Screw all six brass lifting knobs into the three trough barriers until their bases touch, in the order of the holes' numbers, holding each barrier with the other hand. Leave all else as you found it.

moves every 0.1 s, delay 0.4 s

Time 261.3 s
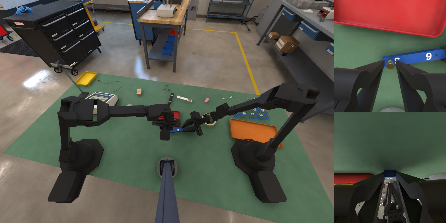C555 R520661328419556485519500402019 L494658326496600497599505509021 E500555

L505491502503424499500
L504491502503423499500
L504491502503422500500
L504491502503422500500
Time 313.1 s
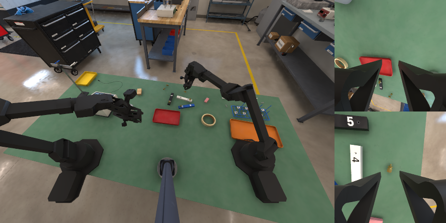C555 R534652413499599514525487596034 L458630327529595514406525524030 E500555

hold
hold
R496494502502500501497
R496501502502500501492
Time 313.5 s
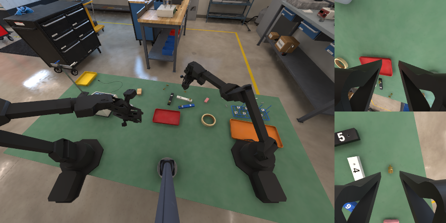C555 R533652413499599514545488588034 L458630327529595514406525524030 E500555

R497509503
R498513505502501501496
R499515505
R500513506
R501508506
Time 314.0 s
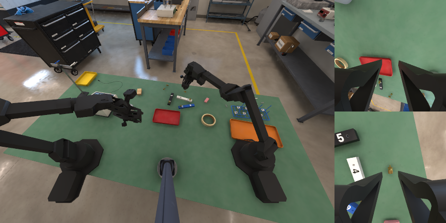C555 R533653414499599514546488588026 L458630327529595514406525524030 E500555

R502504506
hold
R503496505
hold
